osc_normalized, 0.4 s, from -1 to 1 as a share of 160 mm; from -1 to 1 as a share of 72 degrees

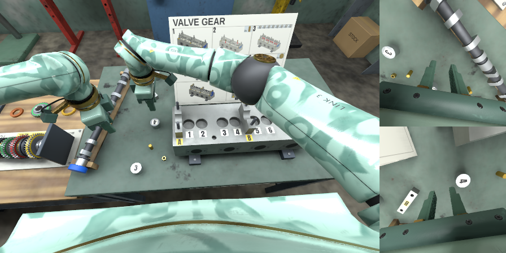R 497 111 73, 0 0 -100, -100 1 0, 28. L 402 236 96, 0 0 -100, 93 37 0, 28. Base. Head -3 61. Camera 146 -3 520, 48 -3 -87, -6 -100 0

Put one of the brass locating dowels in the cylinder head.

[-0.479, 0.039, 0.093, -0.005, 0.001, -0.099, 0.49, 0.164, 0.150, -0.030, -0.002, 0.004, -0.045, 0.49, 0.000, 0.000, 0.000, 0.000, 0.000]
